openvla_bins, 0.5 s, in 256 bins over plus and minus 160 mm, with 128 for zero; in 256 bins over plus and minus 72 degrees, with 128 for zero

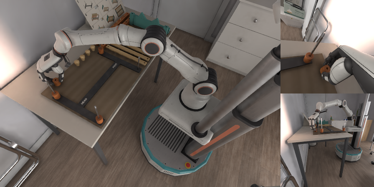R -489 -76 941, -8 54 84, -96 19 -21, 24, tips 21 43 176, 33 88 178, 8 88 178, -14 57 85, -30 57 77. Base. Camera 1617, 8 -53 -84

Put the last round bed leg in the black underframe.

179 103 116 128 126 125 16 128 131 127 128 127 128 128 126 128 127 130 125 127 129 125 128 128 128
